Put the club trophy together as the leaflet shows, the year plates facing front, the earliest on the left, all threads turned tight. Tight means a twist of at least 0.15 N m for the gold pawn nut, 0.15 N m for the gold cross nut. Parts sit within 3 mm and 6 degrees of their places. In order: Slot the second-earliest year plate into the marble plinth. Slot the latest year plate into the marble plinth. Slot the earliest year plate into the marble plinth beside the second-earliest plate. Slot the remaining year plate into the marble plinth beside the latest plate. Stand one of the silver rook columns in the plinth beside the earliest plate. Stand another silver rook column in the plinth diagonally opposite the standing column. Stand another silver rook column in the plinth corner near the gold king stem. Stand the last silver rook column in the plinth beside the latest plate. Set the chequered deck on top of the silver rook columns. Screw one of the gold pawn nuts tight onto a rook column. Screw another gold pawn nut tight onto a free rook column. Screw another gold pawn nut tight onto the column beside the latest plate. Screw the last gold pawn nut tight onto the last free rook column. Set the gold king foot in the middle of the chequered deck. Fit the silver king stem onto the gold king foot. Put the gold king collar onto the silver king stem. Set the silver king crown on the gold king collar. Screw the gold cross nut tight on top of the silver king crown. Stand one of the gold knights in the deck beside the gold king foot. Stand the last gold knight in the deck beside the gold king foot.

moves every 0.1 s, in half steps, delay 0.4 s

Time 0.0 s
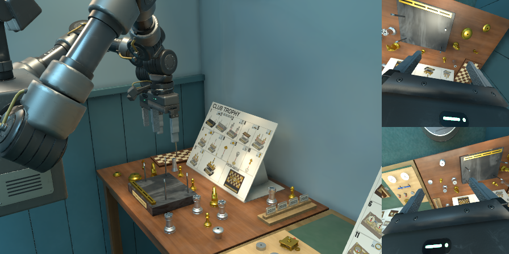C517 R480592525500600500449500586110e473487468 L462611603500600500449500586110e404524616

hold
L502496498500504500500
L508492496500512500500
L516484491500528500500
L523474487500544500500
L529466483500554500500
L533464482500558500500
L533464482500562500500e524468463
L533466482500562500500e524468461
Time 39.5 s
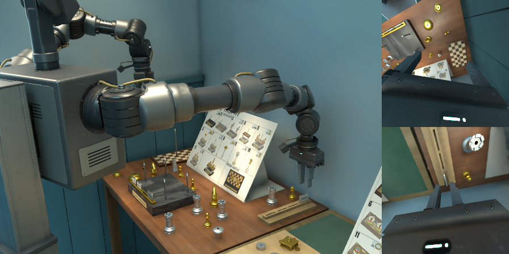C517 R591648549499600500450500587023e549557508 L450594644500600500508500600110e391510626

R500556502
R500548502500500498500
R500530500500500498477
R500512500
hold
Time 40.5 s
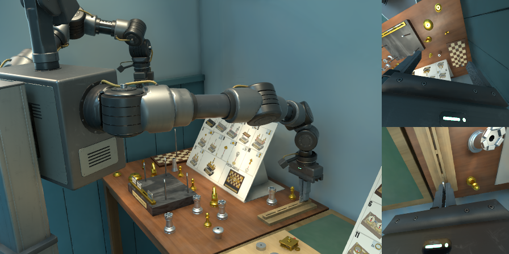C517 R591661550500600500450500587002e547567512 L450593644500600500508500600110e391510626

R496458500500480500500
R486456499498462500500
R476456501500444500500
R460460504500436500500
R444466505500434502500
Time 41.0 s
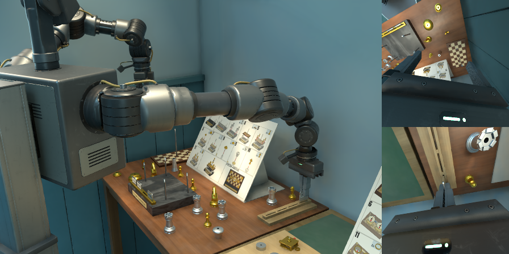C517 R591656550500600500448500585002e548563510 L450594644500600500508500600110e391510626

R428474507500436502500
R416480508500434502500
R414486508500434500500e505480478
R416488508500434500500e502486490
R420490508498434502500
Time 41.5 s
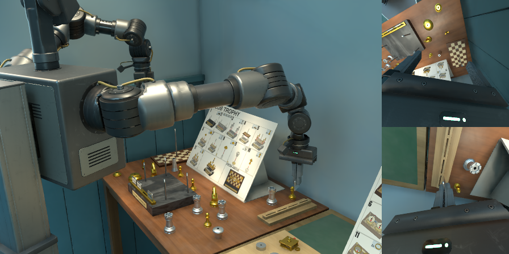C517 R583646550500600500414500551002e551552503 L450594644500600500508500600110e391510626

R420490508498434502500
R420490508500436500500
R418490508500436500500
R418490508500434502500
R420490508500436502500e489476521
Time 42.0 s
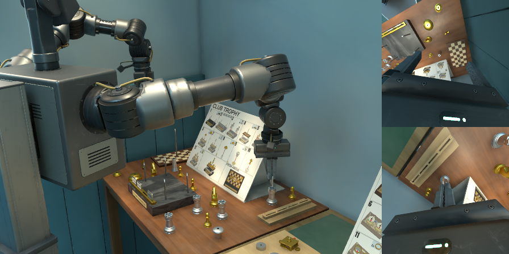C517 R561642552500600500400500494002e552545498 L450593644500600500508500600110e391510626

R420490508500436500500
R418492508500434500500
R418490508500434502500
R420490508498436502500
R420490508498436500500
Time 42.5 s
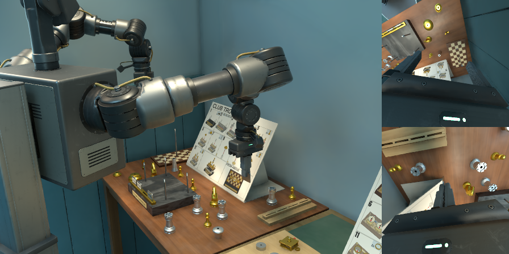C517 R540639555500600500421500439002e550541501 L450594644500600500508500600110e391510626

R420492508500436500500e474484545
R418490508500434502500e470480545
R420490508500436502500
R420490508500436500500
R420490508500434500500
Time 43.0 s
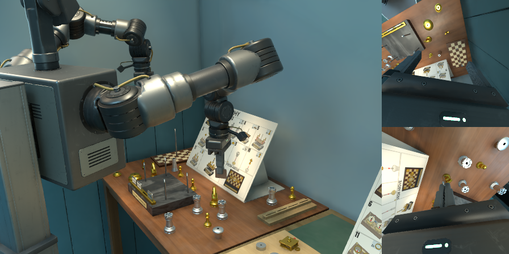C517 R519637557500600499469500405002e545537511 L450594644500600500508500600110e391510626

R420490508500434500500
R418490508500434502500
R418490508500436502500e448484552
R420490506500436500500
R422490506500436500500
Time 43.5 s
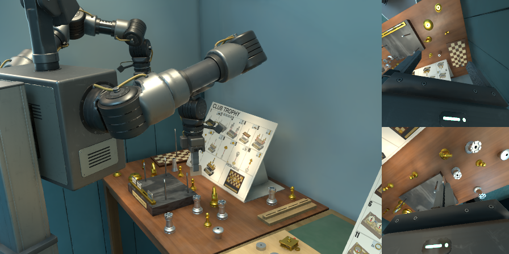C517 R498634559500600500529500404002e536533524 L450593644500600500508500600110e391510625

R420492508500434502500
R426496507500436502500
R432504507500436500500
R440512507500436500500e444506541
R448522504500436500500e452512536
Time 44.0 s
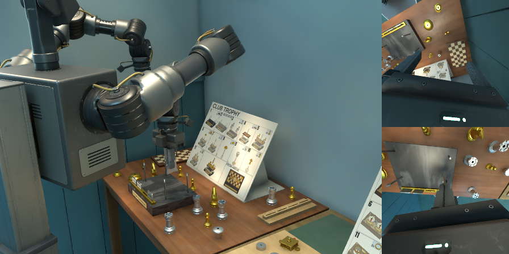C517 R477632561500600500578499437002e523529538 L450594644500600500508500600110e391510626

R460534502500436502500e461524530
R470546501500436502500
R480554503500436502500
R488558503502440500500
R494548500502454500500
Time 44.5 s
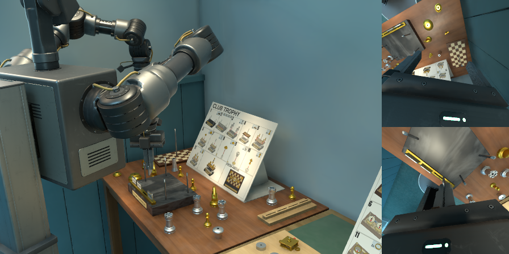C517 R460634563500600500600500492002e509530549 L450593644500600500508500600110e391510626

R498534498500470500500
R500516498500486500500
hold
hold
hold
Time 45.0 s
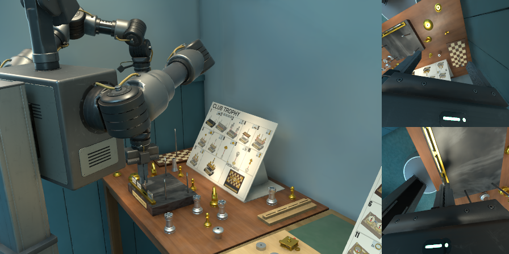C517 R455648563500600500589500546002e503542555 L450594644500600500508500600110e391510626

hold
hold
R500500500
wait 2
R500502500
R502506500
R502510498
R502510498
R500510498
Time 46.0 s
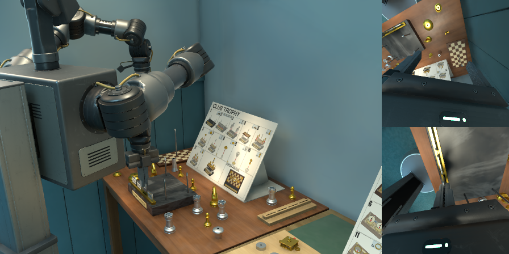C517 R455649563500600500587500550002e503543555 L450594644500600500508500600110e391510626

R500510500
R500512500
R500512500
R500510500
R500510500
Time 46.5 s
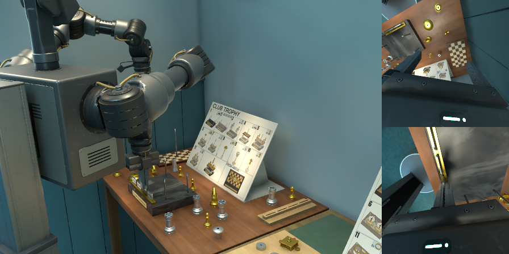C517 R455651563500600500587500549002e503545555 L450594644500600500508500600110e391510626

R500508500
hold
hold
hold
hold
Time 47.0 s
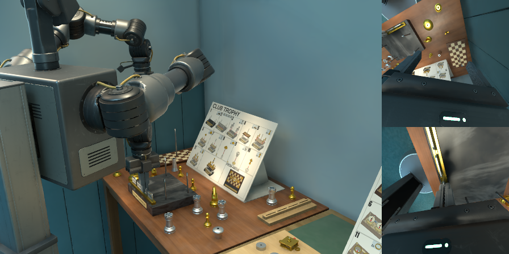C517 R455654563500600500587500550002e503547556 L450594644500600500508500600110e391510626

hold
hold
R500502500500500500515
hold
hold
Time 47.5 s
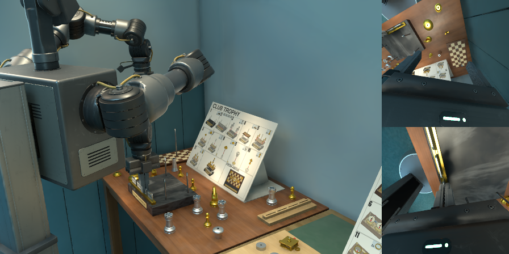C517 R455655563500600500587500550002e503548556 L450594644500600500508500600110e391510626

hold
R500496500
R500482498
R502466494500504500506
R507456472500522500500e511458487
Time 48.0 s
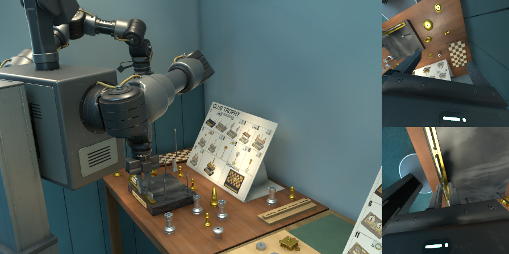C517 R455655563500600500587500550017e503548556 L450594644500600500508500600110e391510626

R513458443500542500507e519462483
R527474429500554500500e533478478
R545494430500558500506e545496474
R572504447500560500500
R597504470500560500505
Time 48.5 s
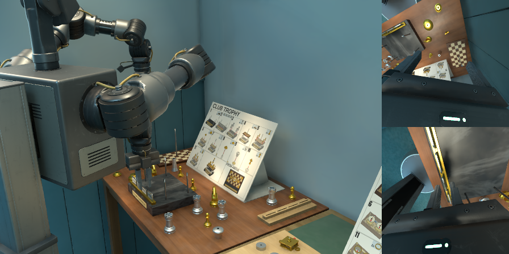C517 R456649561500600500590500544023e504543555 L450594644500600500508500600110e391510626

R612504491498552500500
R616504503498546500505
R611504509500544500500
R603504511500544498500
R581502510500536498500
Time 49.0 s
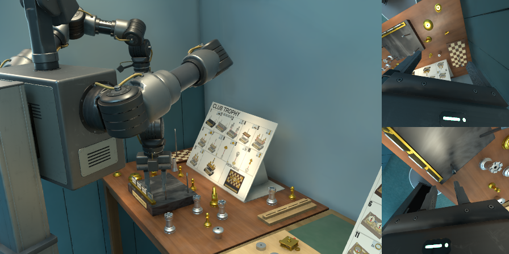C517 R470646546500600501600500494040e519540544 L450594644500600500508500600110e391510626

R552500508500522500500
R526500503500510500500
R508500502500504498503
hold
hold
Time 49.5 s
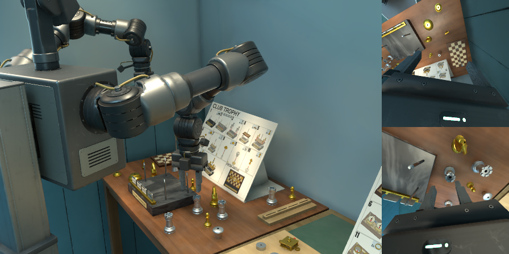C517 R497647548500600500590500456045e539541523 L450593644500600500508500600110e391510626

hold
hold
hold
R498512498
R496524498
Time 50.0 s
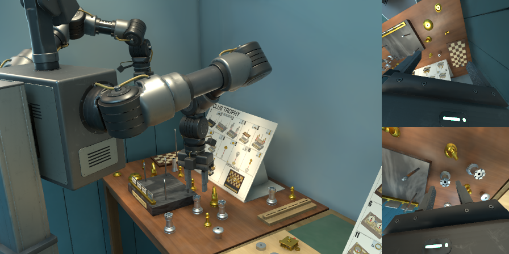C517 R501647548500600500587500451048e541541521 L450594644500600500508500600110e391510626

R498540498e512548497
R500546500e514564493
R500540500
R500526500502498500460
R498510500502500500460
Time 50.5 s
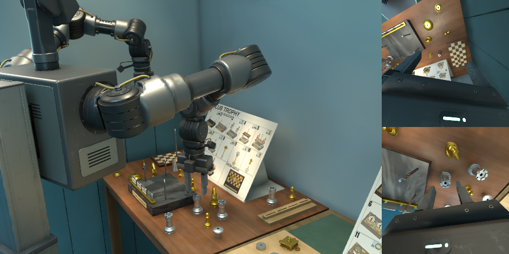C517 R500651548500600500587500451048e541543522 L450593644500600500508500600110e391510626

R498504498500500500460
R500500500500500500460
R500500500500500500470
hold
R500498500
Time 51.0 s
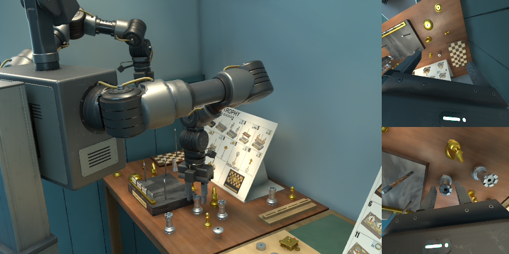C517 R500658548500600500587500451030e542553521 L450593644500600500508500600110e391510626

R500486500
R500468500500504500500
R500442500500514500500
R498420500500526500500
R494404502500538500500
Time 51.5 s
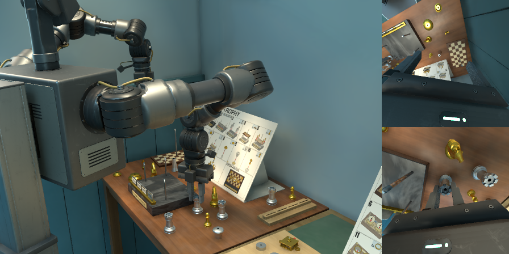C517 R500658548500600500587500452026e542553521 L450594644500600500508500600110e391510626

R488400511500544500500e488416491
R471408527498548500500e471422513
R452422544498550500500e456436536
R435448561500550500500e446460556
R425472569500546500500e437478571
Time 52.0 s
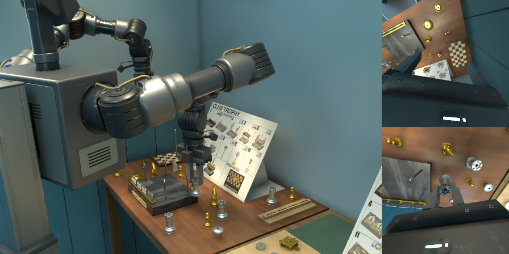C517 R500639548500600501575500434026e542541518 L450594644500600500508500600110e391510626

R421486574500542502500e431492575
R421492572500540502500
R419492574500542500500
R421492574502540500500
R421494574502536500500
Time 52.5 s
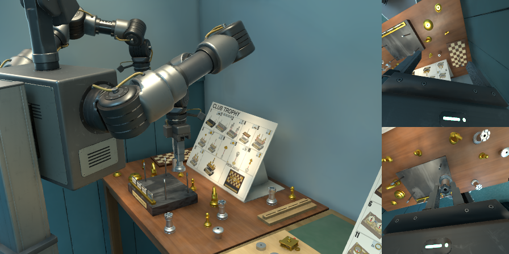C517 R485624562500600500540500408026e530526529 L450593644500600500508500600110e391510626

R421496572500536500500
R425504567500538500500e418514550
R431512563502540500500e424520543
R456518542502532500500e451522528
R479518519502524500500
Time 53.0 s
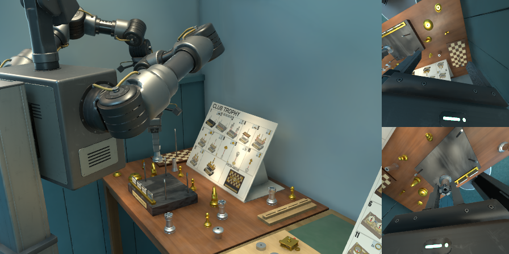C517 R464622582500600500505500400026e511528547 L450594644500600500508500600110e391510626

R496512504
R502504500500504500500
hold
hold
hold
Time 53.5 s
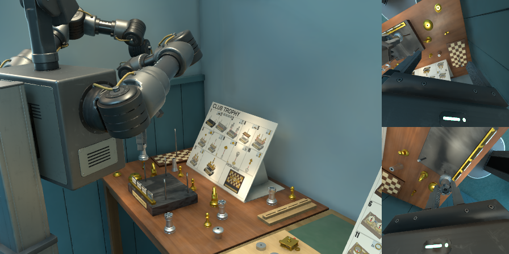C517 R451626593500600500477500403026e495533556 L450594644500600500508500600110e391510626

hold
hold
hold
hold
hold
R500504500
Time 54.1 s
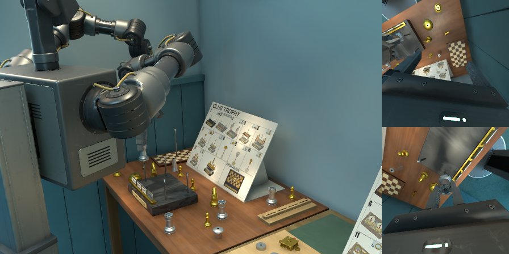C517 R452626593500600500476500403026e495533557 L450594644500600500508500600110e391510625

R500508500
R500510500500500502500
R500510500
R502510500
R500510500
R500510500
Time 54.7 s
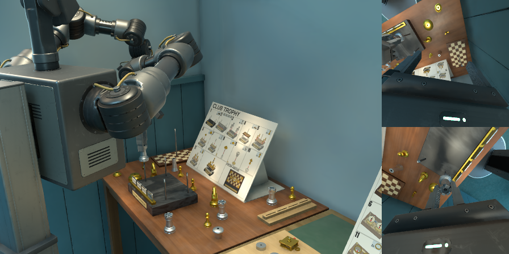C517 R452627593500600500476500403026e495534557 L450594644500600500508500600110e391510626

R500510500
hold
R500502500
hold
hold
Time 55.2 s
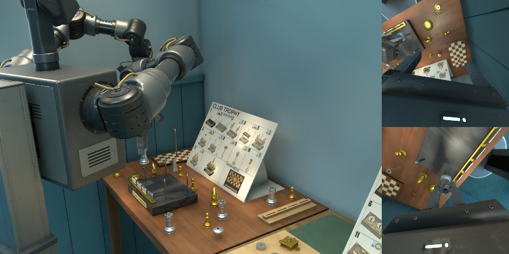C517 R452630594499600500476500403026e495536557 L450594644500600500508500600110e391510626

hold
hold
R500514500
R500530500
R500548500
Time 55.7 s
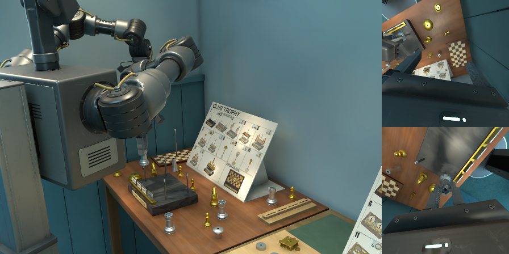C517 R452631594499600500476500403026e495537557 L450594644500600500508500600110e391510626

R500558500
R500560498
R500554498
R500538500
R500522500
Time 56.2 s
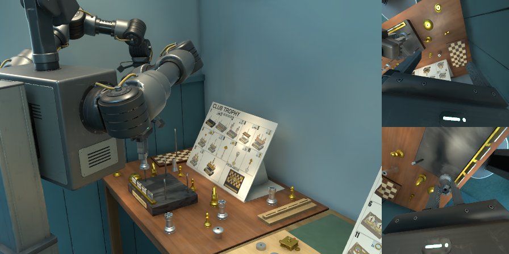C517 R452637594499600500476500403026e495541558 L450594644500600500508500600110e391510626

hold
hold
hold
R500500500
hold
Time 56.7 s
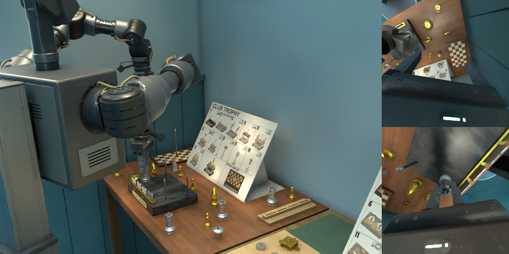C517 R452649594499600500476500403026e494551560 L450594644500600500508500600110e391510626

hold
R500500500500500500514
hold
hold
hold
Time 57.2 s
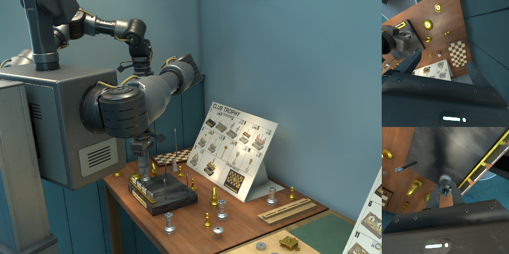C517 R452649594499600500476500403026e494551560 L450594644500600500508500600110e391510626

hold
hold
R500490498
R500474498e498472498
R510452494502514500500e512462491
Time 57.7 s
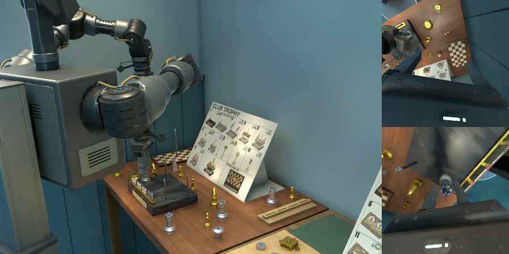C517 R452649594499600500476500403040e494551560 L450594644500600500508500600110e391510626

R525434481500536500500e537460480
R548438460500550500503e565464467
R573462441500552500500e586476454
R587486430500550500500e596494446
R593498426498550500500e599502437
R591504426498548500500e591502434
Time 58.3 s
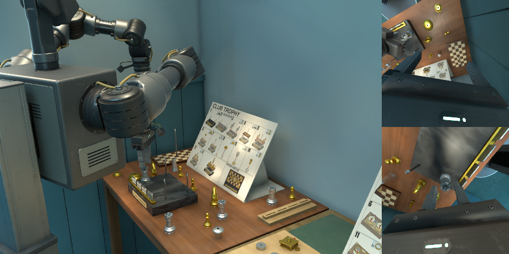C517 R454640592500600500465500406040e498544558 L450594644500600500508500600110e391510626

R591506426498548500500
R589504428498548500500
R589504426500548500500
R589504426500546500503
R591504426498548500500e566502405
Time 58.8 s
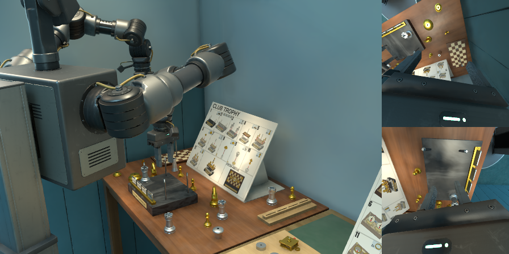C517 R476635574500600501427500432043e522541543 L450594644500600500508500600110e391510626

R589506428498548500500e562502399
R589508428500546500500e557506391
R585520430500548500500e545516398
R575536439498552500500
R558546453498550500500
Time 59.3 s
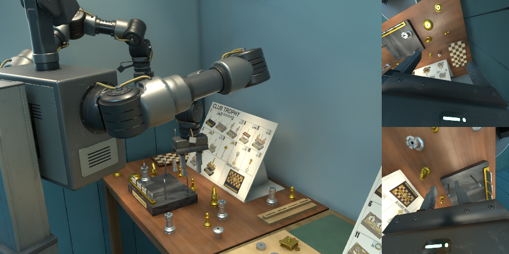C517 R499637555500600500405500470045e542543520 L450593644500600500508500600110e391510626

R531544477500538500500
R510532492500522498500
hold
hold
R500498500500500500500
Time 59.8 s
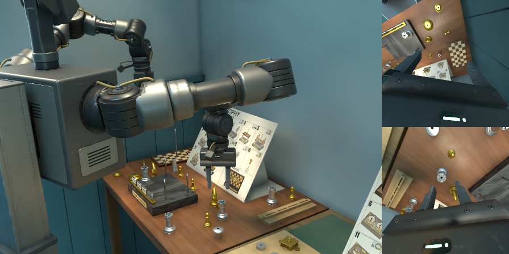C517 R520643538499600500401499515046e553549495 L450593644500600500508500600110e391510626

R500500500
hold
hold
hold
R500510500
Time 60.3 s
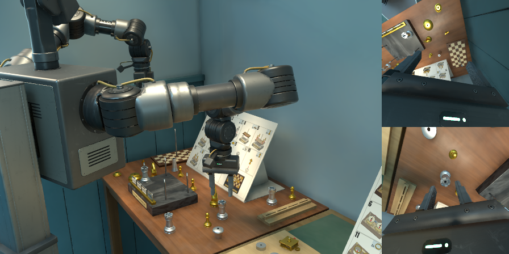C517 R521648537500600500403500524046e554552494 L450594644500600500508500600110e391510626

R500524500
R500538500
R500546502
R498538500
R498524500
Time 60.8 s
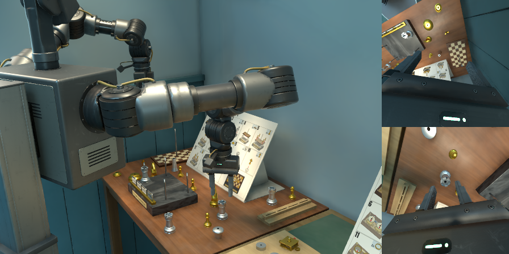C517 R521648537500600500403500524046e554552494 L450594644500600500508500600110e391510626

hold
R500502500
hold
R500500500500500500460
R500500500500500500460
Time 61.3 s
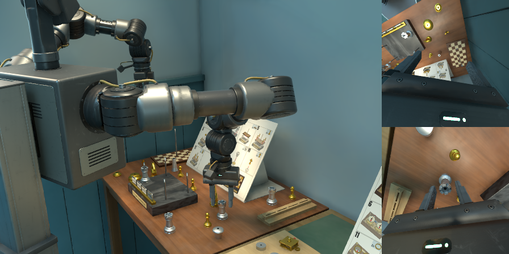C517 R521658537500600500403500524046e553559495 L450594644500600500508500600110e391510626

R500500500500500500460
hold
hold
hold
R500492500
